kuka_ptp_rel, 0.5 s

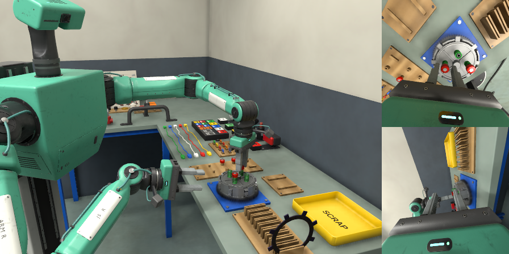R joints 33 31 -62 130 -14 -57 146, 534 4 147, 85 50 -16, -14 -8 -99, 40. L joints 89 40 -93 91 89 -86 28, 643 223 104, 0 0 -100, -39 -92 0, 31. Torso joints 637. Base. Camera 714 -750 585, -25 91 -33, 97 26 0

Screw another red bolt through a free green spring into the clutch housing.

R: PTP_REL {A1 0.49, A2 -0.07, A3 0.13, A4 0.35, A5 0.64, A6 -0.57, A7 -0.25}
L: PTP_REL {A1 -0.05, A2 0.06, A3 0.71, A4 -0.04, A5 0.14, A6 -0.67, A7 56.23}
SET_torso({t1 -4.5})
